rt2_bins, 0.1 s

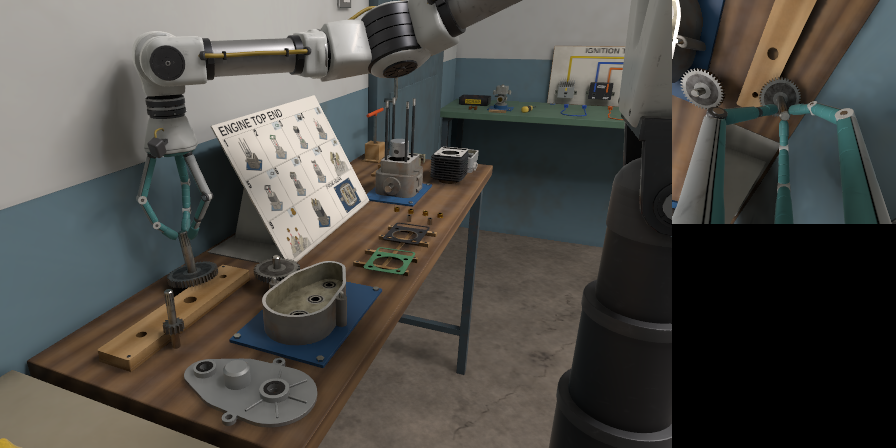R 693 -88 103, 0 0 -100, 99 -13 0, 19, tips 0 -18 197, 13 8 197, -13 7 197. Base. Camera 151 615 451, 32 -87 -37, -94 -34 -1

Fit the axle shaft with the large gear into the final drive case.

0 128 128 126 128 128 128 223 128 128 128 127 127 128 129 127 128 128 128 128
